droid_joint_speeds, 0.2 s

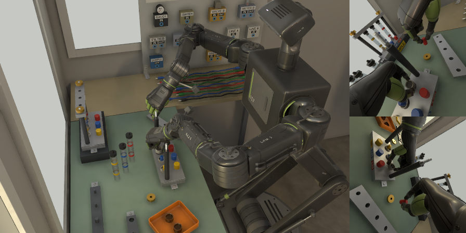R joints 87 64 -91 130 -128 59 -156, 452 -194 98, 27 -21 -94, 70 71 4, 3, tips 17 33 125, 16 57 126, 7 45 64, -10 42 57, -22 41 52. L joints 91 23 -104 105 56 -48 59, 465 -54 46, -2 -9 -100, -77 64 -4, 11, tips 16 -29 124, 16 -65 125, 6 -45 63, -10 -43 56, -22 -42 51. Torso joints 366. Base. Camera 625 874 959, -18 -76 -63, -97 24 0

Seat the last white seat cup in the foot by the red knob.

[0.00, 0.00, 0.00, 0.00, 0.00, 0.00, 0.00, 1.00, -0.007, -0.001, 0.002, 0.000, 0.000, 0.000, 0.000, 0.000, 0.000, 0.000, 0.000, 0.000, 0.000, 0.000, 0.000, 0.00, -0.02, -0.01, -0.01, 0.00, -0.03, 0.01, 1.00, 0.000, 0.000, 0.000, 0.000, 0.000, 0.000, 0.000, 0.000, 0.000, 0.000, 0.000, 0.000, 0.000, 0.000, 0.000, 0.000, 0.000, 0.000, 0.00]
